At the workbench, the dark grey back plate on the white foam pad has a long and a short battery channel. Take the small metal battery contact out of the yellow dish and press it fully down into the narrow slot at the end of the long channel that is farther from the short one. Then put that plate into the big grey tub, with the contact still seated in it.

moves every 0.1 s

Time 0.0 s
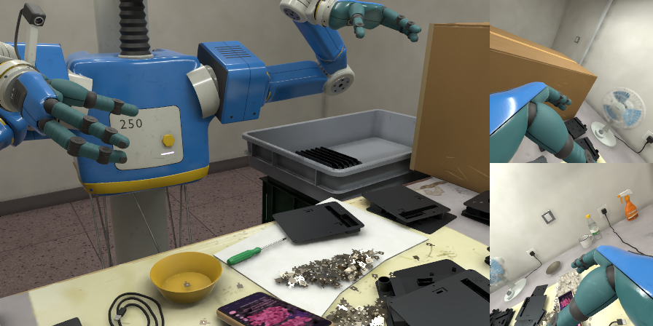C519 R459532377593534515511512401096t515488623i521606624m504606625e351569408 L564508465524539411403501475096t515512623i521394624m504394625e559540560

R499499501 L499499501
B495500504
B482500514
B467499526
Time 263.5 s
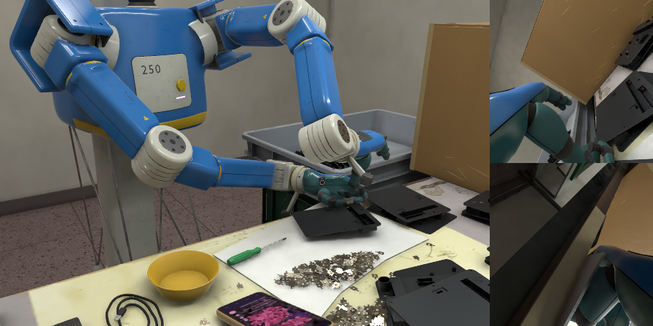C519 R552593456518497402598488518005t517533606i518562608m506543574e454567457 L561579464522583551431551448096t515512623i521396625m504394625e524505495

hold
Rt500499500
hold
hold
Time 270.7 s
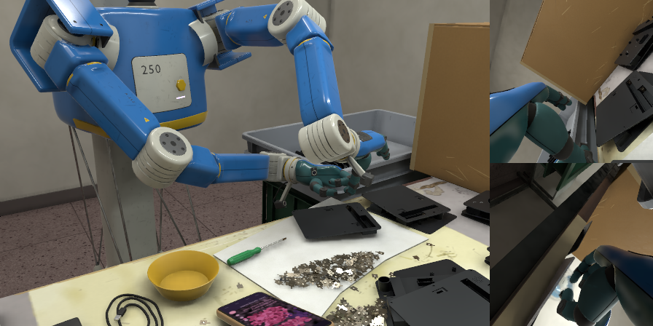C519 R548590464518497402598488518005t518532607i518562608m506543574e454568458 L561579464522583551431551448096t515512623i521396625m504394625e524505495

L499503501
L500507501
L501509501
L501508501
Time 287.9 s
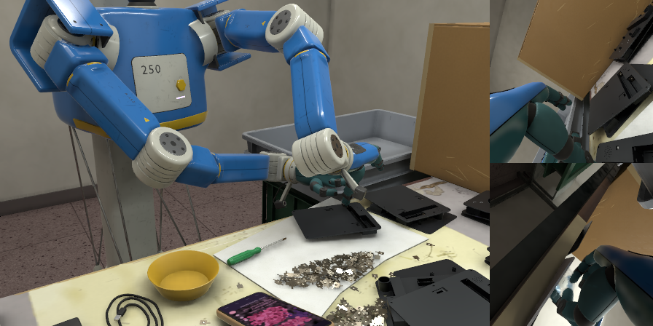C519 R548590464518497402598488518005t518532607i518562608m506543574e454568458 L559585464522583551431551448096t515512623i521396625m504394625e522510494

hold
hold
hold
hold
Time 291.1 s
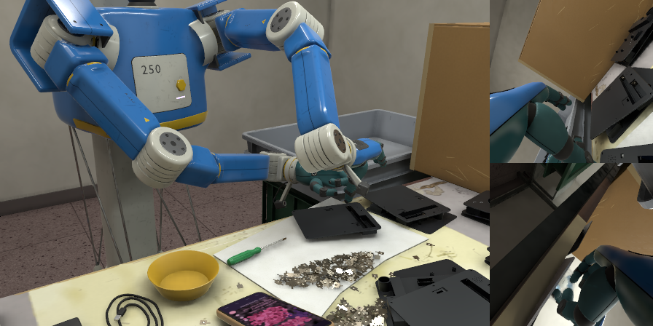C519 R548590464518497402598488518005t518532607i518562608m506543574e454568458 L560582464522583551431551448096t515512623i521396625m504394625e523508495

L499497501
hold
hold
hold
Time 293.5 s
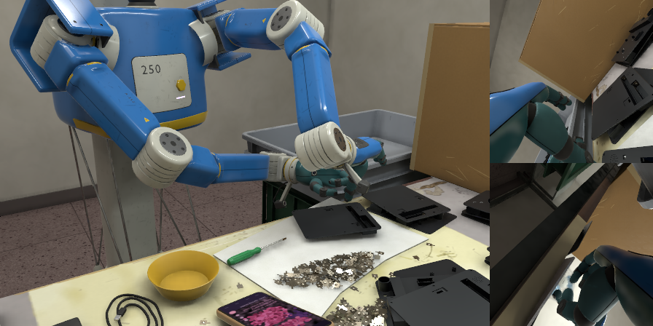C519 R548590464518497402598488518005t518532607i518562608m506543574e454568458 L560582464522583551431551448096t515512623i521396625m504394625e523508495

hold
hold
hold
hold
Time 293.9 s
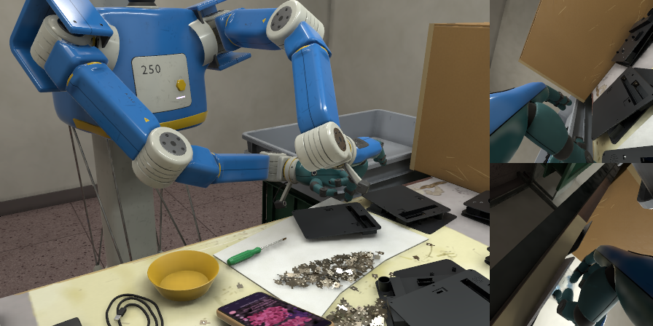C519 R548590464518497402598488518005t518532607i518562608m506543574e454568458 L560582464522583551431551448096t515512623i521396625m504394625e523508495

hold
hold
hold
hold
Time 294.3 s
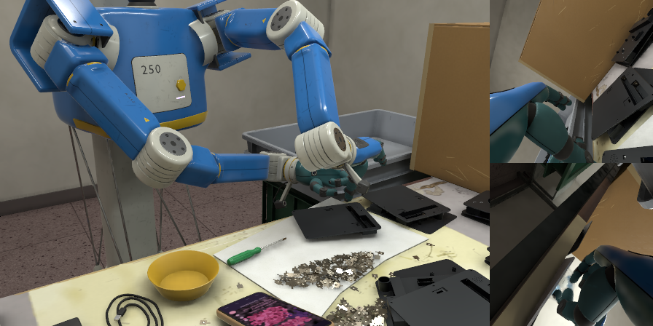C519 R548590464518497402598488518005t518532607i518562608m506543574e454568458 L560582464522583551431551448096t515512623i521396625m504394625e523508495

hold
hold
hold
hold
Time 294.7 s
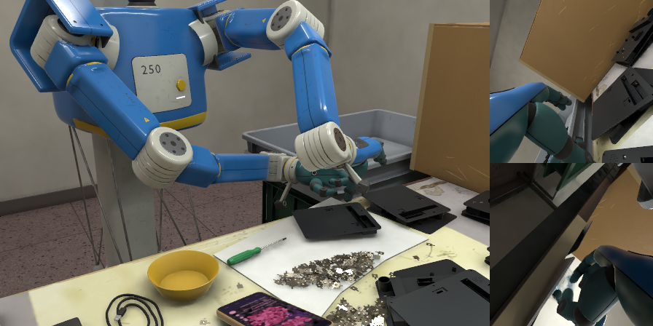C519 R548590464518497402598488518005t518532607i518562608m506543574e454568458 L560582464522583551431551448096t515512623i521396625m504394625e523508495

hold
hold
hold
hold
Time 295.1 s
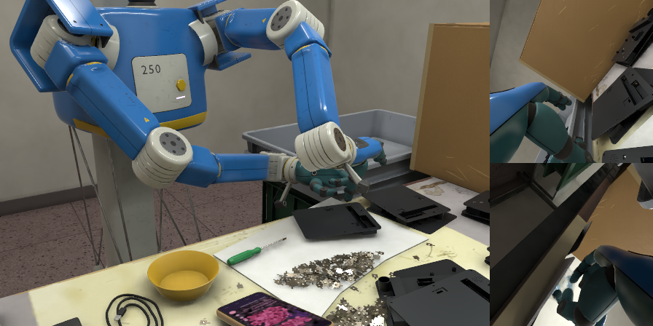C519 R548590464518497402598488518005t518532607i518562608m506543574e454568458 L560582464522583551431551448096t515512623i521396625m504394625e523508495

hold
hold
hold
hold
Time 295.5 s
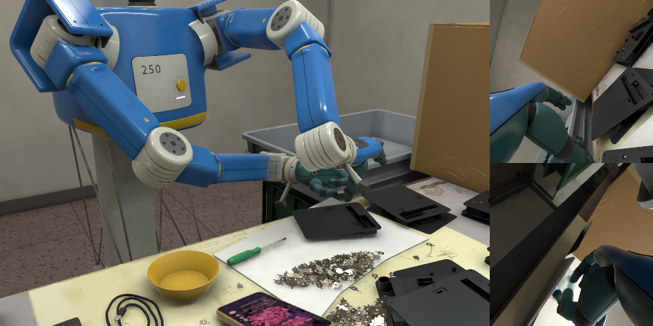C519 R548590464518497402598488518005t518532607i518562608m506543574e454568458 L560582464522583551431551448096t515512623i521396625m504394625e523508495

hold
hold
hold
hold
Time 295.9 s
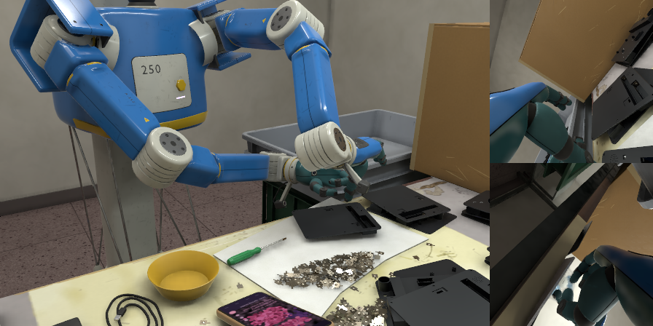C519 R548590464518497402598488518005t518532607i518562608m506543574e454568458 L560582464522583551431551448096t515512623i521396625m504394625e523508495

hold
hold
hold
hold
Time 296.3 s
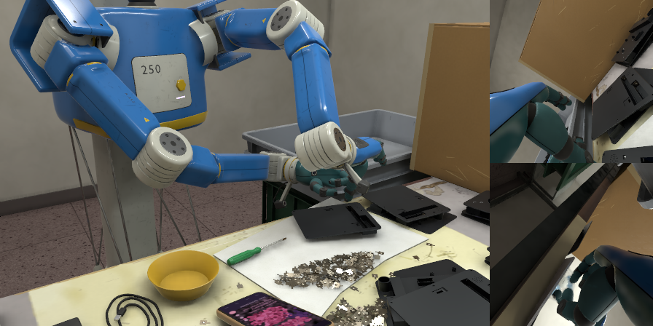C519 R548590464518497402598488518005t518532607i518562608m506543574e454568458 L560582464522583551431551448096t515512623i521396625m504394625e523508495

hold
hold
hold
hold
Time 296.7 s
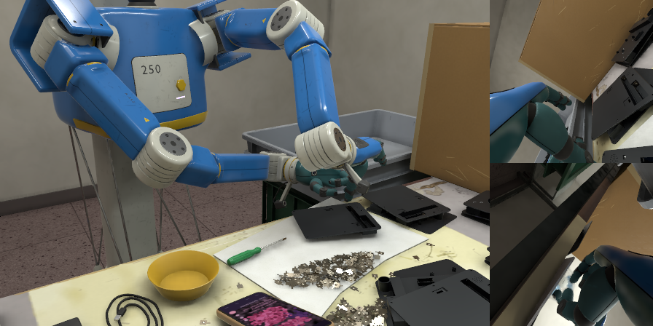C519 R548590464518497402598488518005t518532607i518562608m506543574e454568458 L560582464522583551431551448096t515512623i521396625m504394625e523508495

hold
hold
hold
hold
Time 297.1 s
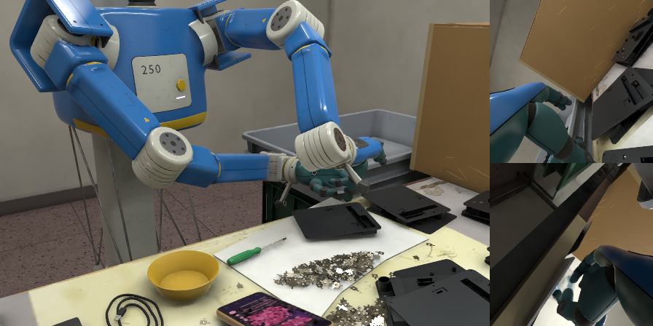C519 R548590464518497402598488518005t518532607i518562608m506543574e454568458 L560582464522583551431551448096t515512623i521396625m504394625e523508495

hold
hold
hold
hold
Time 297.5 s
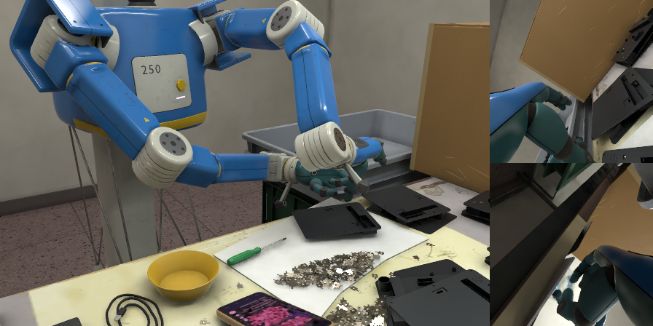C519 R548590464518497402598488518005t518532607i518562608m506543574e454568458 L560582464522583551431551448096t515512623i521396625m504394625e523508495

hold
hold
hold
hold
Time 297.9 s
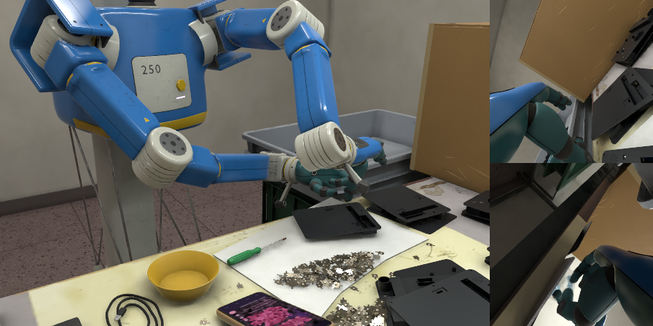C519 R548590464518497402598488518005t518532607i518562608m506543574e454568458 L560582464522583551431551448096t515512623i521396625m504394625e523508495

hold
hold
hold
hold
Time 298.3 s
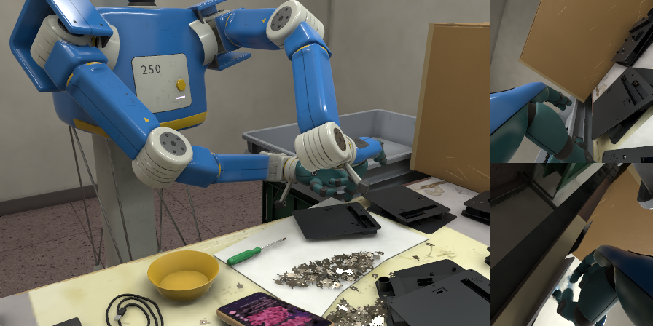C519 R548590464518497402598488518005t518532607i518562608m506543574e454568458 L560582464522583551431551448096t515512623i521396625m504394625e523508495

hold
hold
hold
hold
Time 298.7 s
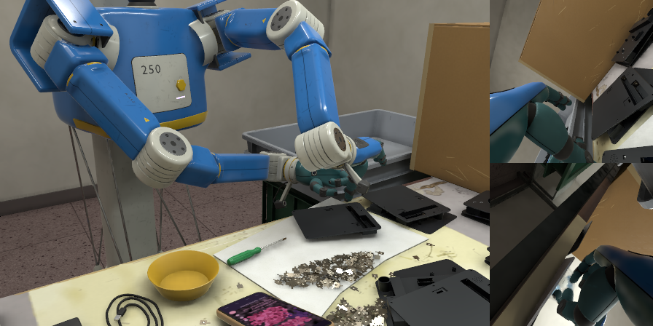C519 R548590464518497402598488518005t518532607i518562608m506543574e454568458 L560582464522583551431551448096t515512623i521396625m504394625e523508495

hold
hold
hold
Li499498499m500505501
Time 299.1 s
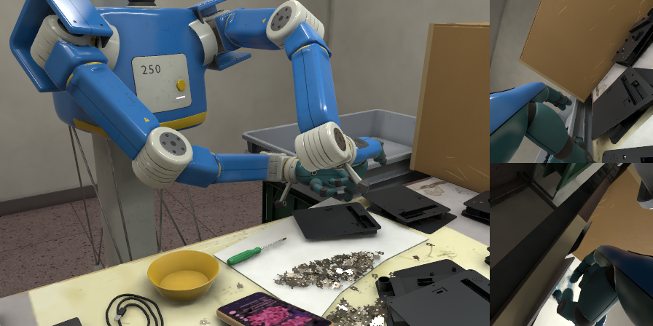C519 R548590464518497402598488518005t518532607i518562608m506543574e454568458 L560582464522583551431551448096t515512623i521396625m504394625e523508495

Li497498499m500528497
Li495498499m501553477
Li495498499m502552460
Lm502531455
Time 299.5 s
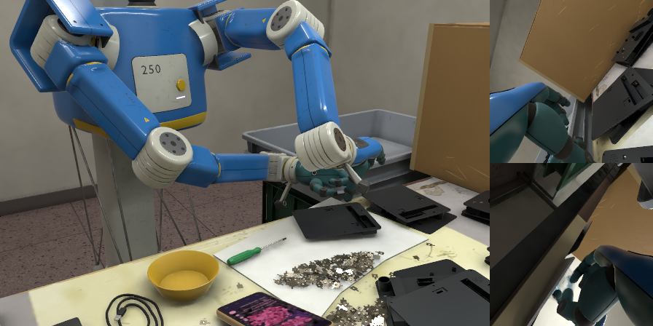C519 R548590464518497402598488518005t518532607i518562608m506543574e454568458 L560582464522583551431551448077t515512623i517395624m505446603e523508495

hold
hold
hold
hold
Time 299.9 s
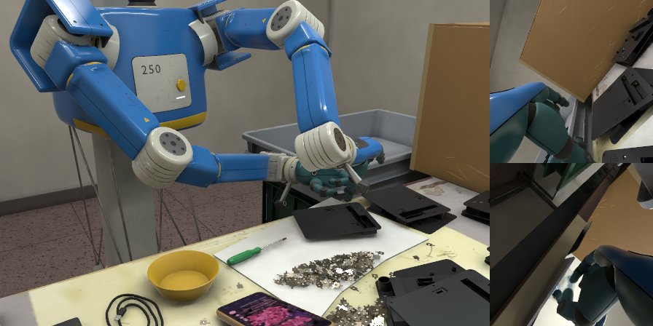C519 R548590464518497402598488518005t518532607i518562608m506543574e454568458 L560582464522583551431551448072t515512623i515395624m506456575e523508495

R492492502 Lt500494501i500503501
R485486504e496497488 Lt500484501i500511502
R478480505 L497497500498496499500t500485499i500511501
R475478504 L495496500495492499500t500488495i500513497
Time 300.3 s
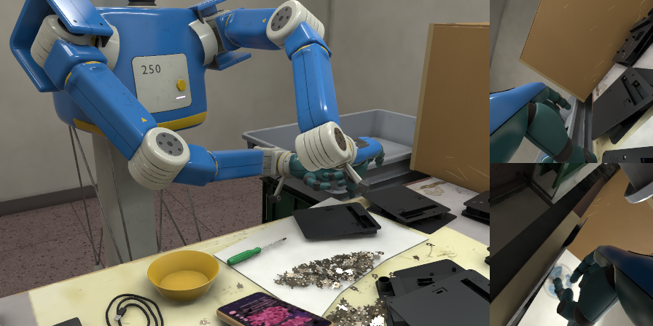C519 R544586466518497402598488518005t518532607i518562608m506543574e452568454 L560582464522583551433550446053t515499624i515405626m506456575e523508495

R475478501501500500500 L494496500493490498500t500489488i500511491
R478479496502500500500 L495495501493489498500t501489485i501514483
R481482489504500500500 L494495500493489498500t501489488i501511486
R484486482505500500500 L495496500493489498500t501488493i501510492
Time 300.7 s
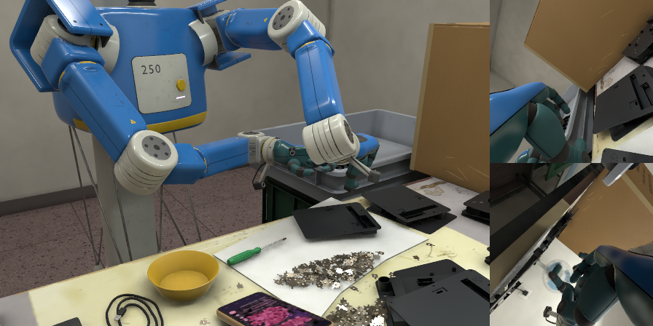C519 R535578464519501402597488519005t518532607i518562608m506543574e447567447 L557581463517588545443546432030t516484609i516423610m506456575e524508495

R486489474506500500500 L494497500493490498500t500495498i500501498
R489491469507500501500e482492474 L494497501493489499500t500495498i501505498m500500498
R490491467508500501500e481490473 L494497501493489498500t500499499i500505499m500500499
R491492468508500501500 L495498501493489498500i500505500
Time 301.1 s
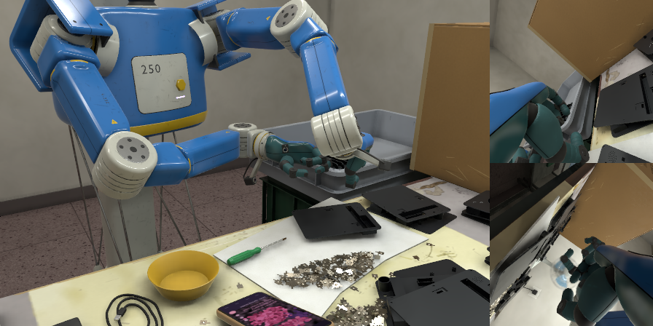C519 R530575453519511402598487518005t518532607i518562608m506543574e440564437 L555580463512592538455539420019t517477606i517429607m506456573e525507496

R492494473507500500500 L495500500493489498500t500499500m500500501
R494495480505500500500 L496500501493489498500t500498499i500503499
R496496489 L495501501493489498500t501492498i502508497m500500497
L495502501493490499500t500499500i500502500m500501500
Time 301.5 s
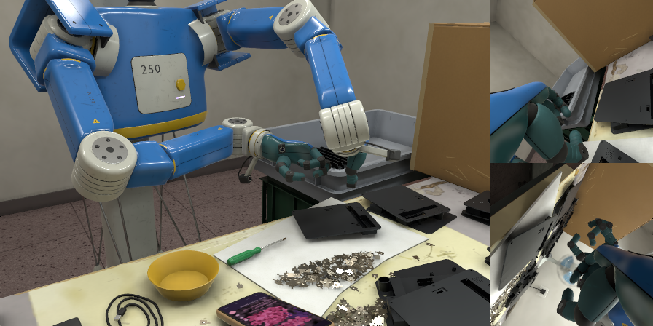C519 R527574444520518404598486517005t518532607i518562608m506543574e433563431 L553581463510595531469532410014t517474605i518434606m506456573e527507498

L496504501493490499500t500502501i499497501m500500501
L496505501493489498500i499495502
L495505502493489498500
L495505502493489498500
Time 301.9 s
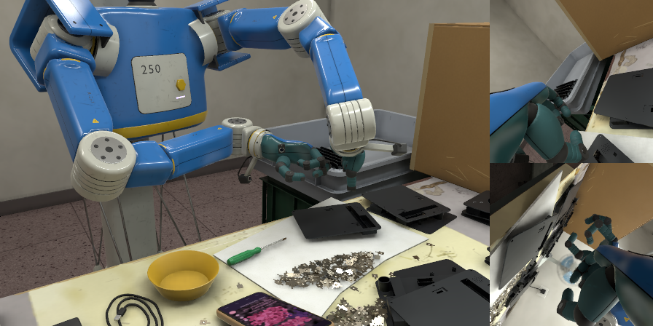C519 R527574444519518404598486517005t518532607i518562608m506543574e433563431 L552584462508597523484524404017t517476606i517431608m506456574e530507500

L496505501493489499500
L496505501493489499500e504499503
L496505501493489498500
L496505501493490498500
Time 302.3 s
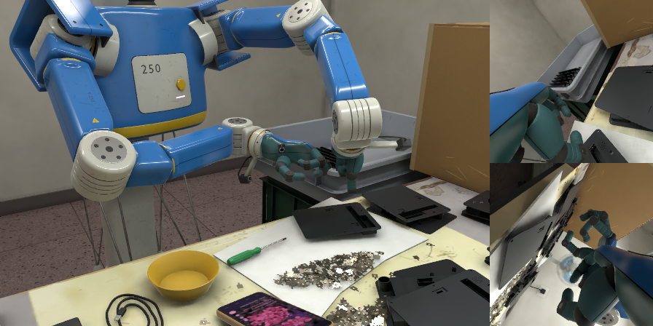C519 R527574444519518404598486517005t518532607i518562608m506543574e433562431 L550586462507599514499514401017t517476606i517431608m506456574e532506502

L495506501493490498500
L496504501494491499500
L498502501496495499500
hold
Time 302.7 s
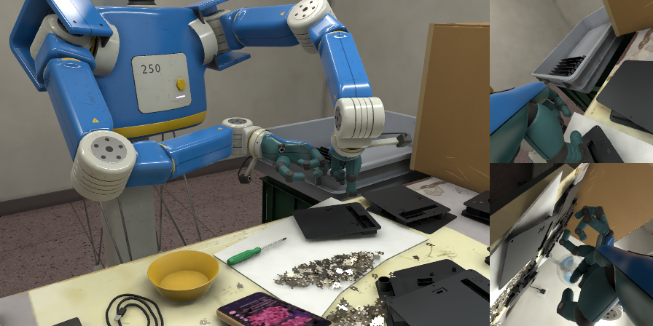C519 R527574444519518404598486517005t518532607i518562608m506543574e433562431 L549589462508599507511506401017t517476606i517431608m506456574e535505504

L499498501
hold
hold
hold
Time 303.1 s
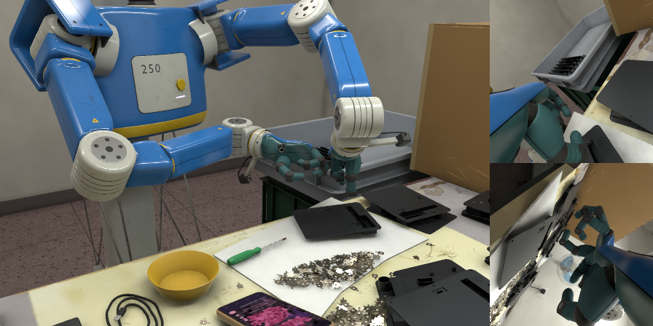C519 R527574444519518404598486517005t518532607i518562608m506543574e433562431 L549589462508599507511506401017t517476606i517431608m506456574e535505504

hold
L500499501
hold
hold
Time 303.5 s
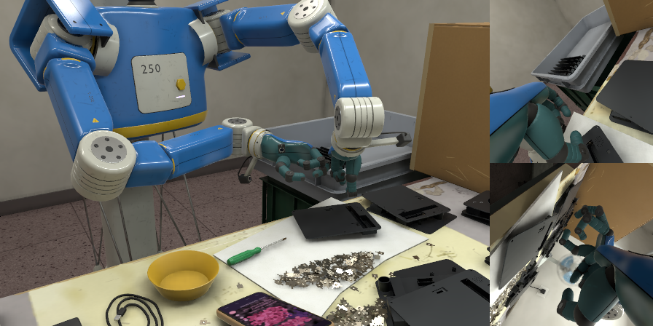C519 R527574444519518404598486517005t518532607i518562608m506543574e433562431 L549589462508599507511506401017t517476606i517431608m506456574e535505504

hold
hold
hold
hold
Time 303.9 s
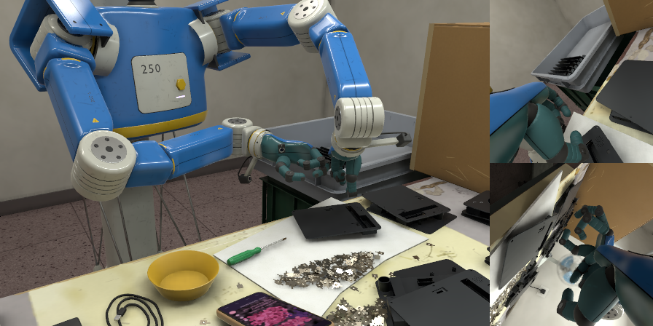C519 R527574444519518404598486517005t518532607i518562608m506543574e433562431 L549589462508599507511506401017t517476606i517431608m506456574e535505504

hold
hold
hold
hold
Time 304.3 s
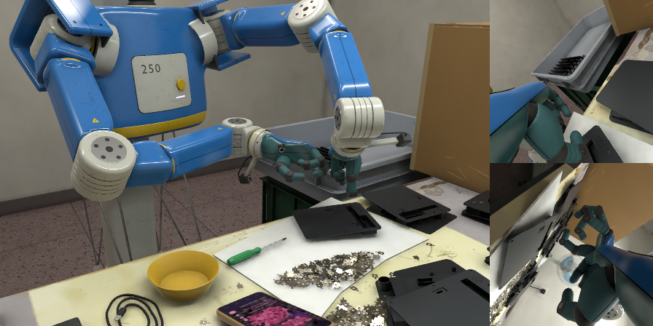C519 R527574444519518404598486517005t518532607i518562608m506543574e433562431 L549589462508599507511506401017t517476606i517431608m506456574e535505504

hold
hold
hold
hold
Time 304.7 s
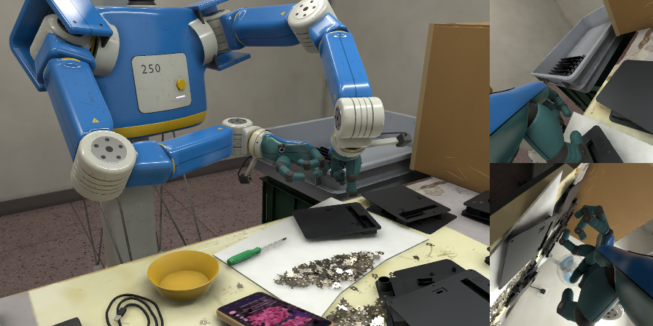C519 R527574444519518404598486517005t518532607i518562608m506543574e433562431 L549589462508599507511506401017t517476606i517431608m506456574e535505504

hold
hold
L499498503t499508501i498490500
L499498504t498514510i498483512
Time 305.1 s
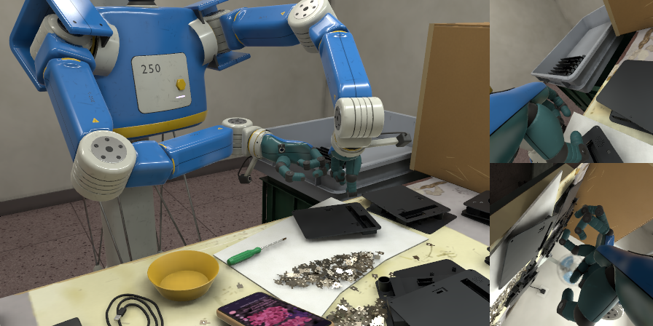C519 R527574444519518404598486517005t518532607i518562608m506543574e433562431 L549589462508599507511506401020t517477606i517429608m506456574e535505504

L499498505t498516513
L499499505i500493508
L499499504t500505504i500498502
L499499504t498501501
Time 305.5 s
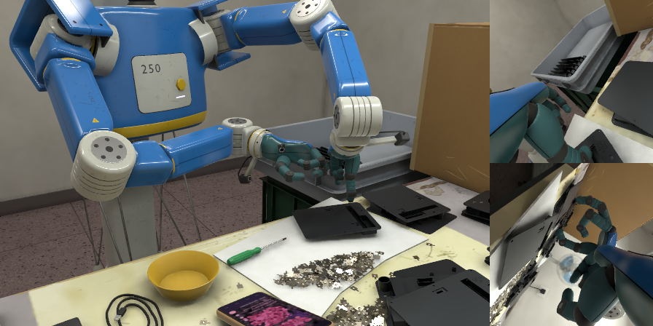C519 R527574444519518404598486517005t518532607i518562608m506543574e433562431 L549589464508599507511506401043t515493619i515414620m506456574e536504506

L499498504t500499500
L498498505t501500500
L498498505
L499499504
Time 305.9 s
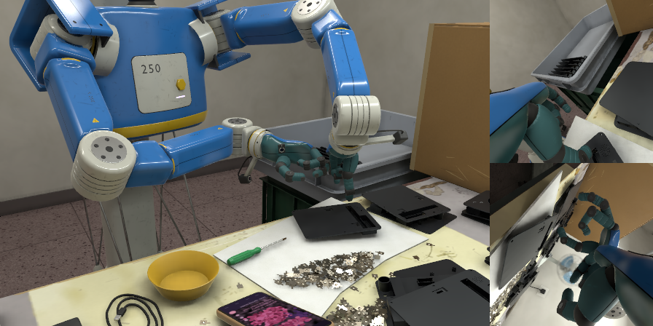C519 R527574444519518404598486517005t518532607i518562608m506543574e433562431 L549589465508599506511506401043t515493619i515413620m506456574e537503507

L499498504
L499498504
L499498503
hold
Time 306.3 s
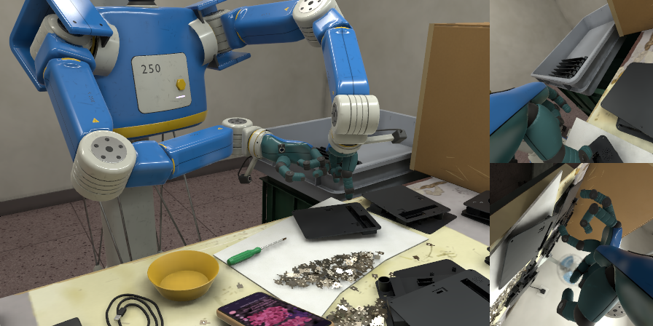C519 R527574444519518404598486517005t518532607i518562608m506543574e433562431 L549588467508599507511506401043t515493619i515413620m506456574e538502508

hold
hold
hold
hold
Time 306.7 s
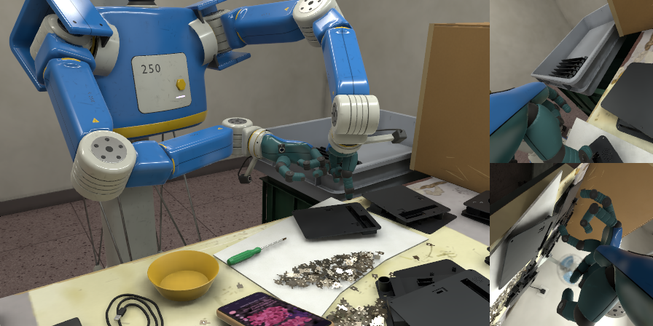C519 R527574444519518404598486517005t518532607i518562608m506543574e433562431 L549588467508599507511506401043t515493619i515413620m506456574e538502508

hold
hold
hold
hold
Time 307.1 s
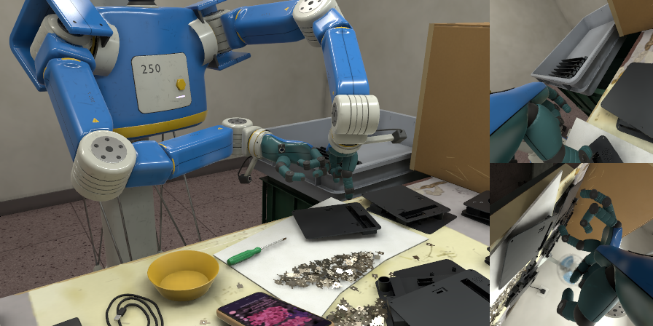C519 R527574444519518404598486517005t518532607i518562608m506543574e433562431 L549588467508599507511506401043t515493619i515413620m506456574e538502508

hold
hold
hold
hold
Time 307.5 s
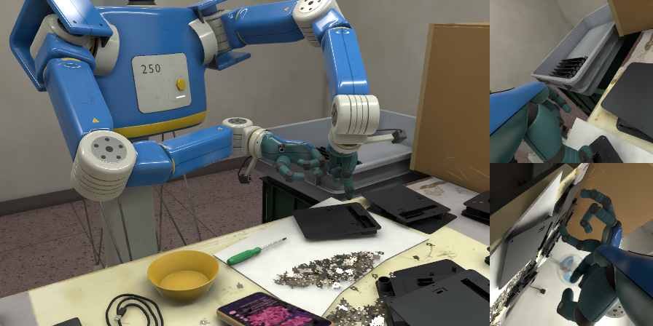C519 R527574444519518404598486517005t518532607i518562608m506543574e433562431 L549588467508599507511506401043t515493619i515413620m506456574e538502508

hold
hold
hold
hold
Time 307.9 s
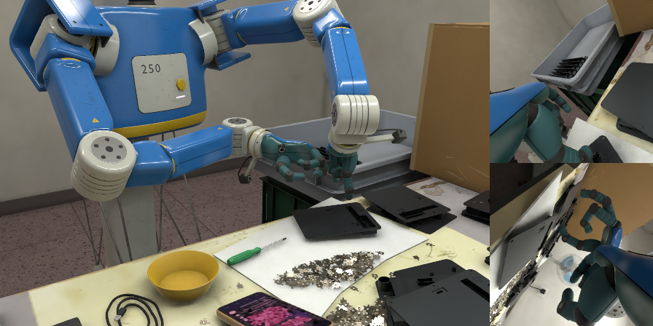C519 R527574444519518404598486517005t518532607i518562608m506543574e433562431 L549588467508599507511506401043t515493619i515413620m506456574e538502508

hold
hold
hold
L499499501t500500499i500501499
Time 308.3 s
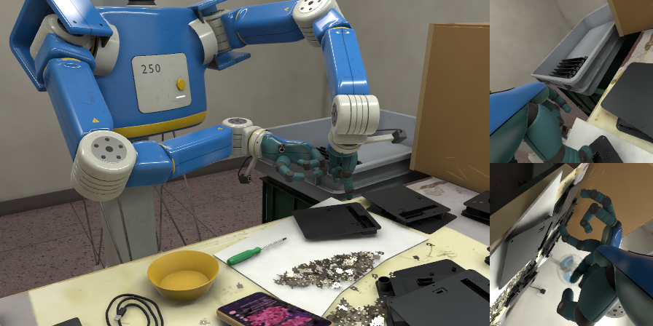C519 R527574444519518404598486517005t518532607i518562608m506543574e433562431 L549588467508599507511506401043t515493619i515413620m506456574e538502508

L499501500t500497497i500502499
L499503500t500494500i501506500m500500499
L499505499t499499498i500502497m500501500
L500505499t500498500i500502500m500500499
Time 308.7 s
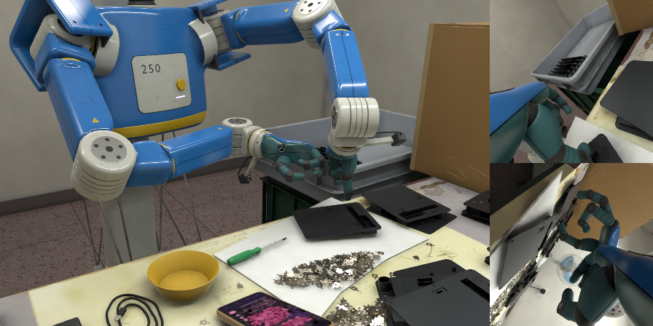C519 R527574444519518404598486517005t518532607i518562608m506543574e433562431 L549590466508599507511506401038t515489618i515417619m506456574e538503507

Lt500493499i500506499m500500497
L499500500t500501500i500499500m500499500
Lt500498500i500503499m500500499
Lt501495499i501505498m500500497
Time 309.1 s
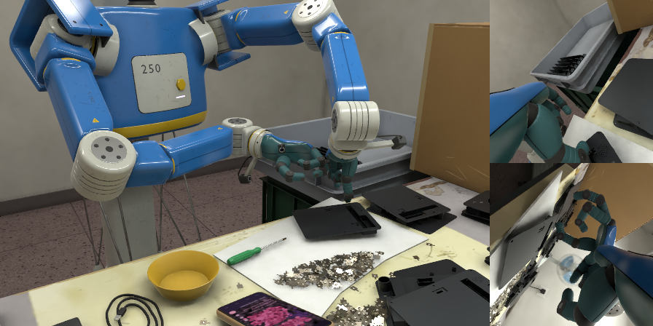C519 R527574444519518404598486517005t518532607i518562608m506543574e433562431 L549591466508599507511506401035t515488617i515419618m506456573e537504507

Lt501493499
Lt500496499m500500497
Lt499508498i499492499m500500504
Lm500500505
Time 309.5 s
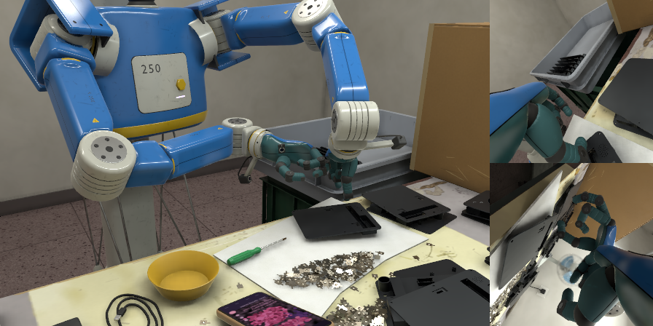C519 R527574444519518404598486517005t518532607i518562608m506543574e433562431 L549591466508599507511506401028t515483616i516423616m506456570e537504507

Lt500507499
hold
hold
hold
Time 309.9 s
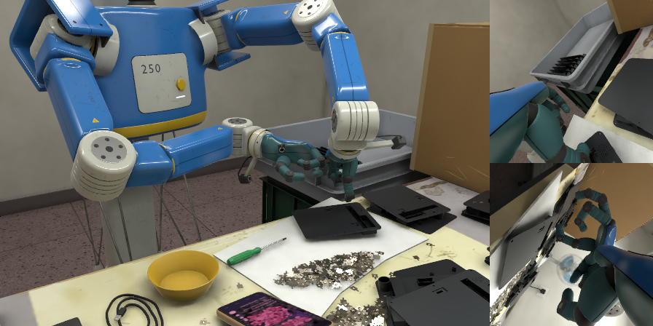C519 R527574444519518404598486517005t518532607i518562608m506543574e433562431 L549591466508599507511506401039t515490615i515416615m506456574e537504507

hold
hold
hold
hold
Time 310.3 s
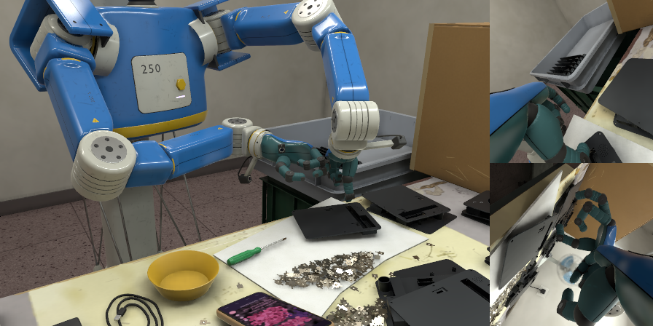C519 R527574444519518404598486517005t518532607i518562608m506543574e433562431 L549591466508599507511506401039t515490615i515416615m506456574e537504507

hold
hold
hold
hold
